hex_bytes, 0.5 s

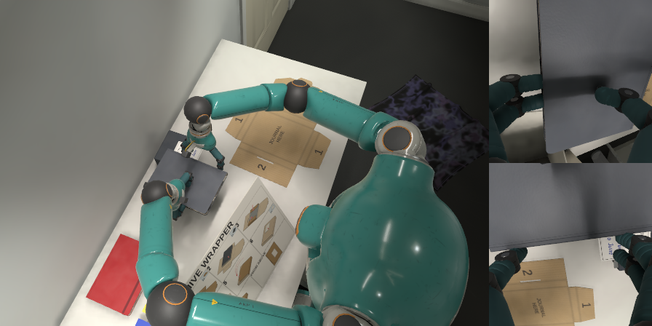R -144 1081 542, -3 99 -11, -87 3 50, 99, tips 0 -59 145, 12 58 147, -12 58 146. L -199 1090 427, 11 93 36, 38 -38 84, 50, tips 0 34 131, 12 -33 132, -12 -33 131. Base. Camera 1239, -2 90 44, 100 2 0

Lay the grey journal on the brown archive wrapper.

8047FA7FF8008008003C9800800800800800800800800800800800800800800800B9F8008008008008008008008008007B574A820
